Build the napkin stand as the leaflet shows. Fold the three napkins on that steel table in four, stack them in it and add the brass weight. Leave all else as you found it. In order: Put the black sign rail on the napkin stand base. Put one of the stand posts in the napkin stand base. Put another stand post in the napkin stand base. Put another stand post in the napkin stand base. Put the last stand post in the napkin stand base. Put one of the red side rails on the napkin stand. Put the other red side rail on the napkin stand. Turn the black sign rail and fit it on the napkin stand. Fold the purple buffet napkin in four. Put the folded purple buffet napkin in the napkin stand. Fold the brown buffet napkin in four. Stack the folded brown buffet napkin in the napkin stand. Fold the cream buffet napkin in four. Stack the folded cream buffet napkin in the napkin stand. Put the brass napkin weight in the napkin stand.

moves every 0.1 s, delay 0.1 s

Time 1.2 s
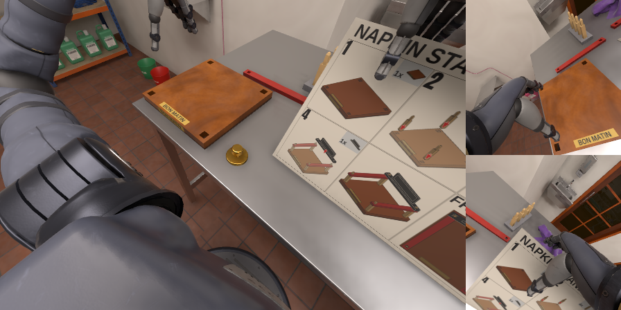C555 R563545327500600500563500577096t515488623i521606624m504606625r487607622l472604602e599517248 L464557373500600500437500423096t515512623i521394624m504394625r487393622l472396602e397563328 E539555

hold
E490497
E466488
E432477
E401466
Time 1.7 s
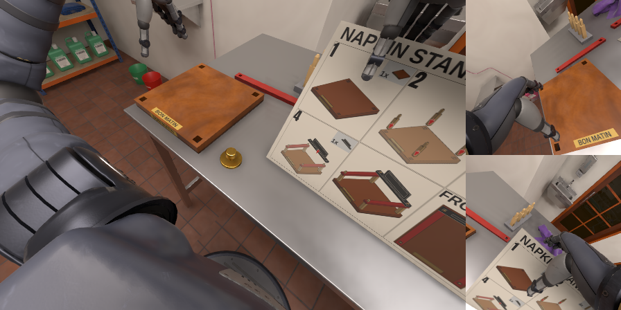C554 R556546332500600500557500582096t515488623i521606624m504606625r487607622l472604602e598517256 L454558370500600500443500418096t515512623i521394624m504394625r487393622l472396602e390563320 E535553

E381460
E378459
E394464
E425474
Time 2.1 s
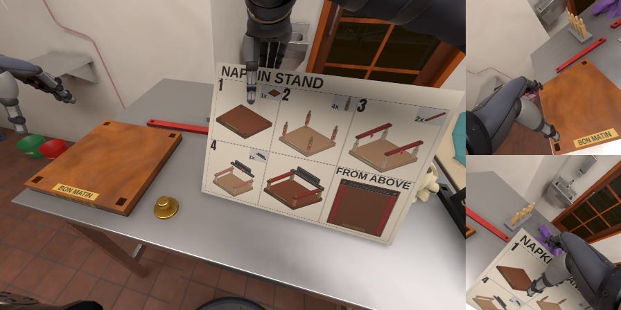C545 R510548346500600500519500598096t515488623i521606624m504606625r487607622l472604602e579520294 L401560339499600500481500402096t515512623i521394624m504394625r487393622l472396602e363566267 E510545

hold
hold
hold
hold
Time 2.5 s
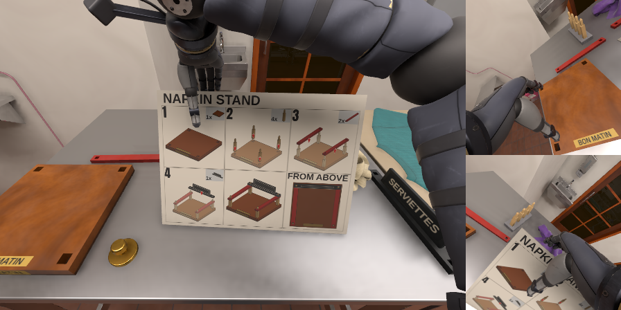C540 R480550345500600500493500600096t515488623i521606624m504606625r487607622l472604602e561521312 L376562310499600500507500400096t515512623i521394624m504394625r487393622l472396602e359568231 E495540

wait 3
E491500
E468499
E435497
E404495
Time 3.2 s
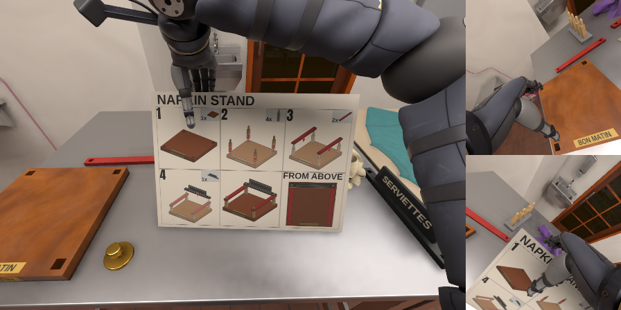C540 R475550344500600500489500599096t515488623i521606624m504606625r487607622l472604602e557521315 L373562305500600500511500401096t515512623i521394624m504394625r487393622l472396602e359568225 E493540

E383494
E380494
E394495
E425497
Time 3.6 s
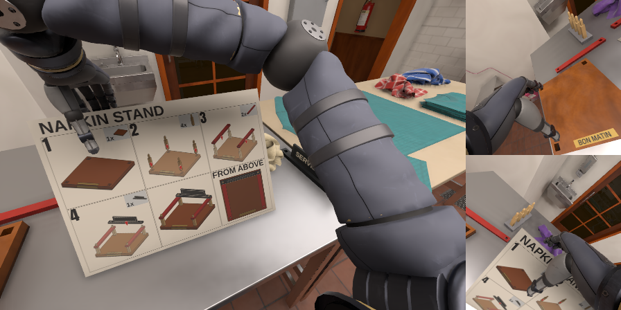C539 R435550327500600500452500588096t515488623i521606624m504606625r487607622l472604602e521522331 L355562253500600500548500412096t515512623i521394624m504394625r487393622l472396602e371568173 E471539

hold
hold
hold
hold
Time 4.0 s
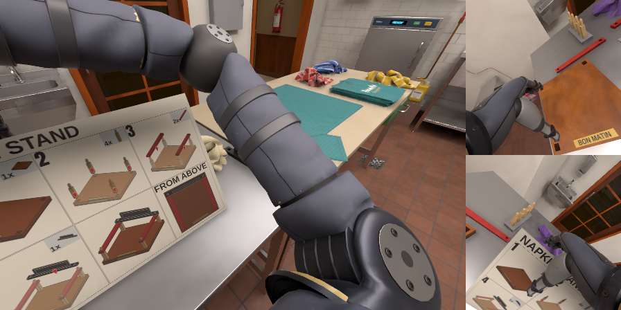C538 R408551302500600500427500568096t515488623i521606624m504606625r487607622l472604602e488522333 L355562207500600500573500432096t515512623i521394624m504394625r487393622l472396602e396568136 E452538

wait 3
R500499500 L500499500
R500497500 L500497500
R500494500e500493500 L500493500e500494500
R501490500e500489501 L501490500e500491500
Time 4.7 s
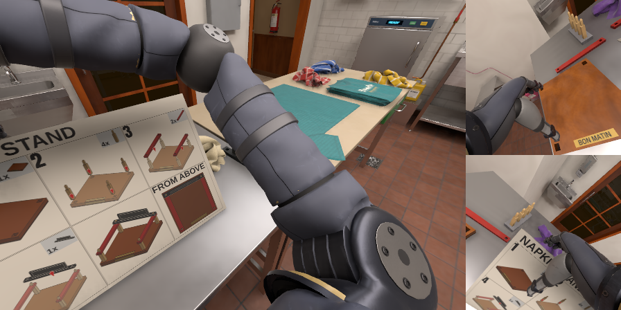C538 R407550302500600500427500568096t515488623i521606624m504606625r487607622l472604602e488522333 L355562206500600500573500432096t515512623i521394624m504394625r487393622l472396602e397568136 E452538

R501487500e500486501 L501487500e500488500
R501485500e500485500 L500485500e500485500
R500481500e500482500 L500481500e500481500
R500478500e500479500 L500478500e500478500
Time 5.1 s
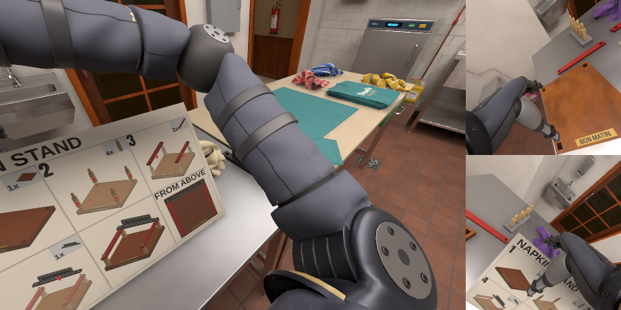C538 R407551302500600500427500568096t515488623i521606624m504606625r487607622l472604602e488521333 L355562206500600500573500432096t515512623i521394624m504394625r487393622l472396602e396567136 E452538

R500475500e500477499 L500475500e500475500
R500474500e500477499 L501474500e500474499
R500476500e500478499 L501476500e500476500
R500478500e500479500 L500478500e500478500
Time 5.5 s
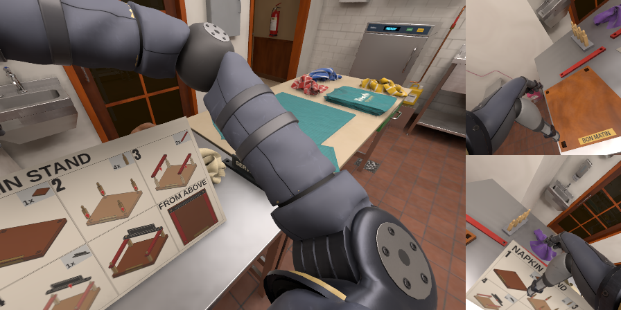C538 R407549302500600500427500568096t515488623i521606624m504606625r487607622l472604602e488521333 L355561206500600500573500432096t515512623i521394624m504394625r487393622l472396602e396567136 E452538

R500480500e500479500 L500480500e500479500
R500480500e500479500 L500480501e500480500
R501480500e501479500 L500479501e500480500
R501480500e500480501 L500480500e500481500
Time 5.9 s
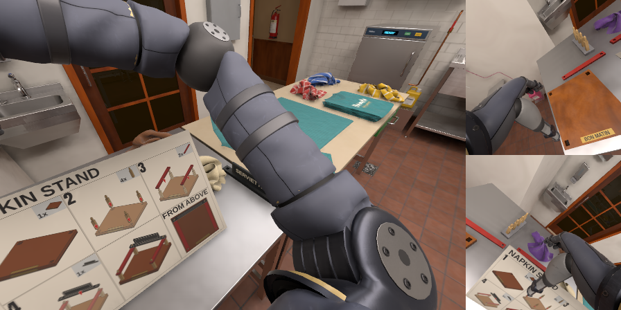C538 R407549302500600500426500568096t515488623i521606624m504606625r487607622l472604602e488521333 L355561206500600500573500432096t515512623i521394624m504394625r487393622l472396602e397566136 E452538

R500478500e500479500 L501478500e500479500
R500479500e500479500 L501479500e500479500
R500480500e500480500 L500480500e500480500
R500481501e500481501 L500481500e500482500
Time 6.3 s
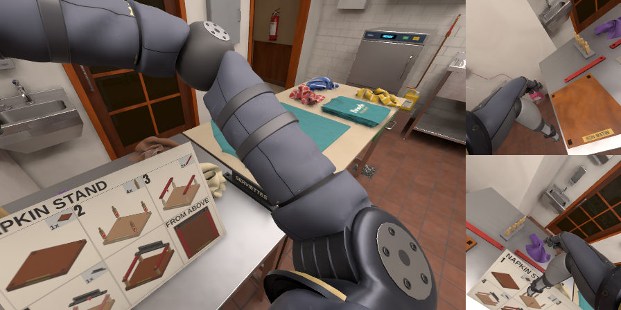C538 R407549302500600500426500568096t515488623i521606624m504606625r487607622l472604602e488521333 L355561206500600500573500432096t515512623i521394624m504394625r487393622l472396602e396566136 E452538

R500479501e500479500 L500479500e500479500
R501479500e500479500 L500479500e500479500
R501480500e500480500 L500480500e500480500
R500480500e500480500 L501480500e500481500
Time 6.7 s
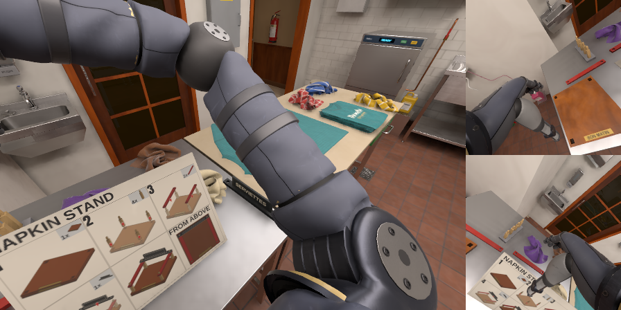C538 R407549302500600500427500568096t515488623i521606624m504606625r487607622l472604602e488521333 L355561206500600500573500432096t515512623i521394624m504394625r487393622l472396602e397566136 E452538

R500479500e500479500 L500479500e500479500
R500479500e500479500 L500479500e500479500
R500480500e500480500 L500480500e500480500
R500480500e500480500 L501480500e500480500
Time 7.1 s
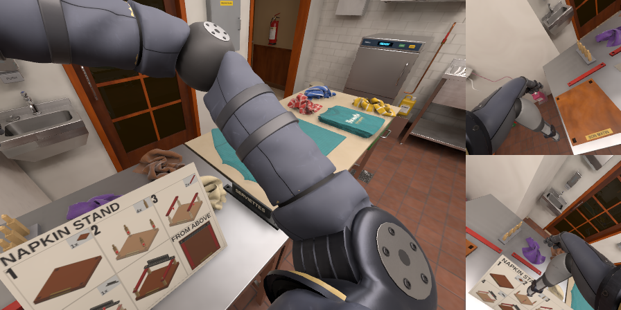C538 R407549302500600500427500568096t515488623i521606624m504606625r487607622l472604602e488521333 L355561206500600500573500432096t515512623i521394624m504394625r487393622l472396602e397566136 E452538

R500478500e500479500 L500478500e500478500
R501479500e500479500 L500479500e500479500
R501481500e500480500 L501480500e500481500
R500481500e500481500 L501481500e500482500
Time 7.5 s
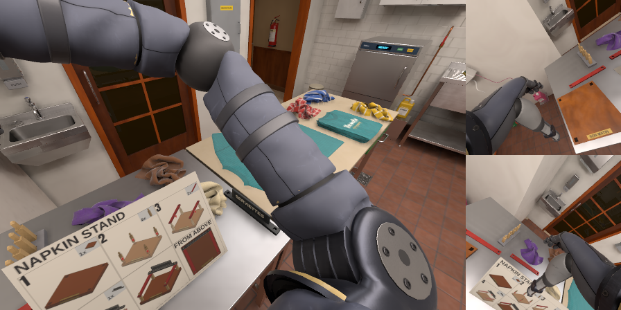C538 R407549302500600500427500568096t515488623i521606624m504606625r487607622l472604602e488521333 L355561206500600500573500432096t515512623i521394624m504394625r487393622l472396602e397566136 E452538

R500479500e500480500 L500479500e500479500
R500478500e500479500 L500479500e500478500
R500479500e500479500 L500478500e500478500
R501479500e500479500 L500479501e500479500
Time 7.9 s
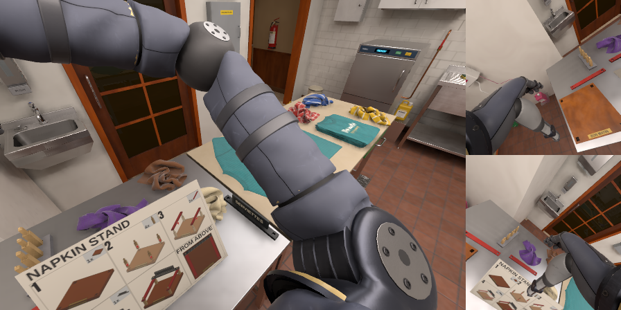C538 R407549302500600500427500568096t515488623i521606624m504606625r487607622l472604602e488521333 L355561206500600499573500432096t515512623i521394624m504394625r487393622l472396602e397566135 E452538

R501480500e500479500 L500479501e500480500
R500480500e500480501 L501480500e500481500
R500479500e500479500 L501479500e500479500
R500478500e500479500 L500479500e500479500
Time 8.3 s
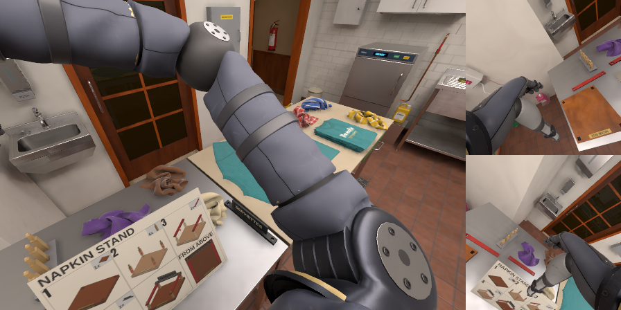C538 R407549302500600500427500568096t515488623i521606624m504606625r487607622l472604602e488521333 L355561206500600500573500432096t515512623i521394624m504394625r487393622l472396602e397566136 E452538

R500479500e500479500 L500479500e500480500
R500479500e500479500 L500479500e500480500
R501479500e501479500 L500479500e500479500
R501480500e501480500 L500480500e500480500
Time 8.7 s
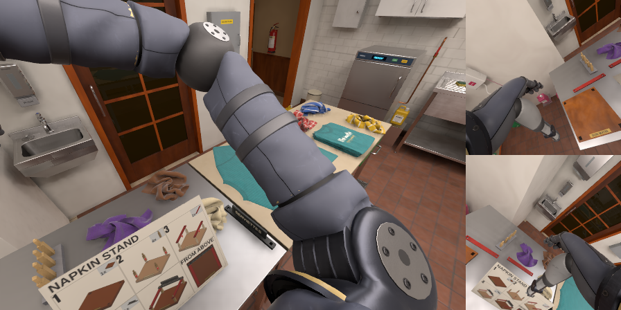C538 R407549302500600500427500568096t515488623i521606624m504606625r487607622l472604602e488521333 L355561206500600500573500432096t515512623i521394624m504394625r487393622l472396602e396566136 E452538

R500482501e500482501 L501482500e500482500
R500484501e500482502 L501484500e500485500
R500487500e500484502 L500487500e500488501
R500491500e500488501 L500490500e500491501
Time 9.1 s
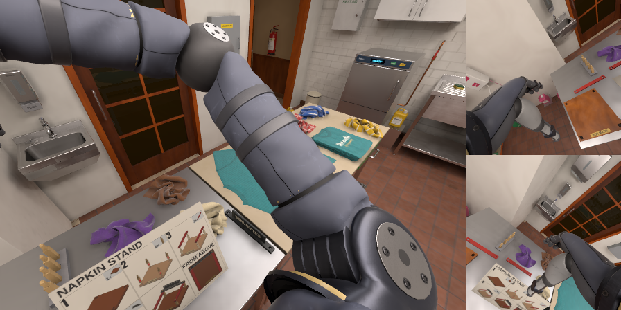C538 R407550302500600500427500568096t515488623i521606624m504606625r487607622l472604602e488522333 L355562206500600500573500432096t515512623i521394624m504394625r487393622l472396602e397567136 E452538

R500494500 L500494500
L500497500
L500498500
hold
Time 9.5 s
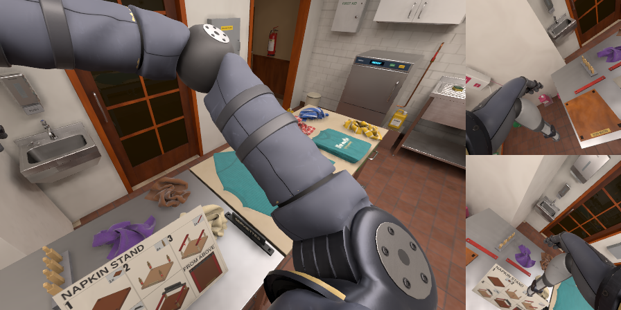C538 R407551302500600500427500568096t515488623i521606624m504606625r487607622l472604602e488522333 L355563206500600500573500432096t515512623i521394624m504394625r487393622l472396602e396568136 E452538

R501499500
hold
hold
E513505
E540515
